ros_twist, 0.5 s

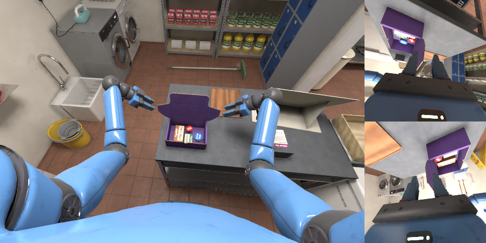R 609 -176 196, 16 65 -74, -97 25 0, 36. L 609 226 198, 16 -65 -75, 97 24 0, 36. Base. Camera 101 7 837, 55 6 -84, 10 -99 0

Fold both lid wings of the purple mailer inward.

right_twist: {linear: {x: 0.001, y: 0.043, z: -0.035}, angular: {x: -0.08, y: 0.01, z: 0.26}}
right_gripper: {position: 0.036}
left_twist: {linear: {x: 0.005, y: -0.042, z: -0.038}, angular: {x: 0.06, y: 0.01, z: -0.26}}
left_gripper: {position: 0.036}
cmd_vel: {linear: {x: 0.000, y: 0.000}, angular: {z: 0.000}}
